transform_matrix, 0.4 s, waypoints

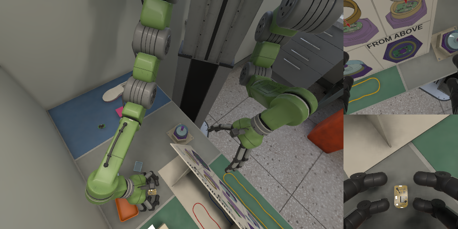R 537 -82 827, -18 56 -81, 95 30 0, 29, tips 18 -22 131, 18 22 130, -18 22 130, -18 -22 130. L 370 112 1007, 19 -36 -91, -87 -50 1, 126, tips 18 74 147, 18 -74 147, -18 -74 147, -18 74 147. Base. Camera 623 -63 1553, -52 -4 -85, -23 97 9
right matrix: -0.241 0.954 -0.181 0.537 0.769 0.301 0.564 -0.082 0.593 -0.003 -0.806 0.827; gripper: 0.029; thumb: 0.018 -0.022 0.131; index: 0.018 0.022 0.130; middle: -0.018 0.022 0.130; ring: -0.018 -0.022 0.130
left matrix: 0.458 -0.869 0.190 0.370 -0.791 -0.495 -0.359 0.112 0.406 0.014 -0.914 1.007; gripper: 0.126; thumb: 0.018 0.074 0.147; index: 0.018 -0.074 0.147; middle: -0.018 -0.074 0.147; ring: -0.018 0.074 0.147
base: 0.000 0.000 0.000

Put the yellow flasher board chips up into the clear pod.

right matrix: -0.242 0.954 -0.176 0.537 0.771 0.299 0.563 -0.083 0.589 0.001 -0.808 0.815; gripper: 0.017; thumb: 0.018 -0.017 0.130; index: 0.018 0.017 0.130; middle: -0.018 0.016 0.130; ring: -0.018 -0.017 0.130
left matrix: 0.457 -0.869 0.190 0.370 -0.791 -0.495 -0.359 0.112 0.407 0.014 -0.913 1.007
